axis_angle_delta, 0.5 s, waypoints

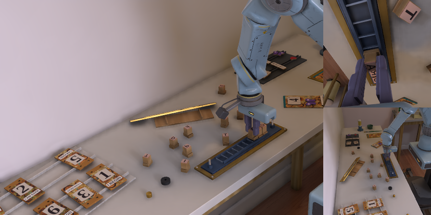R 453 104 47, 0 -1 -100, 100 0 0, 16. Camera -297 951 788, 70 -51 -50, -63 -77 -11

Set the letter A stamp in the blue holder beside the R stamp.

position: 0.0 0.0 -0.9; rotation: 0.24 -0.11 0.96 0.4; gripper: 0.1
